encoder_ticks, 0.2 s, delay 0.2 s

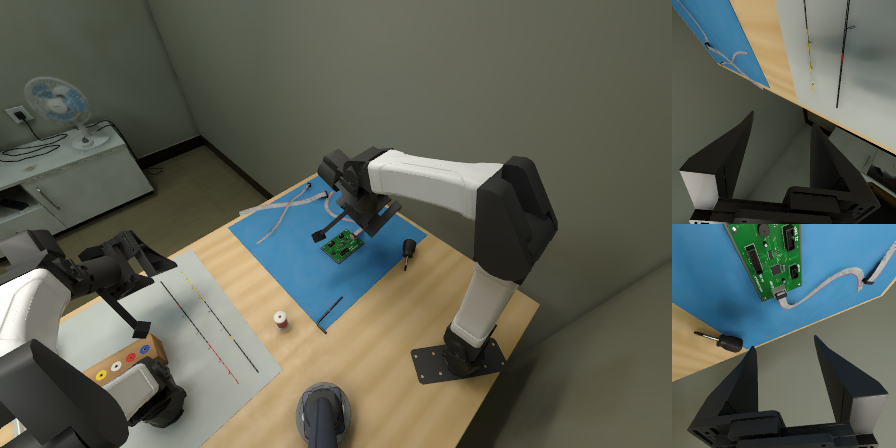R joints 35 7 102 57 125 90, 391 -143 108, 49 -36 -79, 79 57 23, 75. L joints -35 -32 142 36 48 -2, 297 328 109, 73 -31 -61, -9 84 -53, 75. Camera -82 -11 642, 66 -9 -75, -14 -99 0
2450,2133,3207,2698,3476,3068,75,1650,1689,3659,2452,2595,2026,75

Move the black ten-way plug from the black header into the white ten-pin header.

done
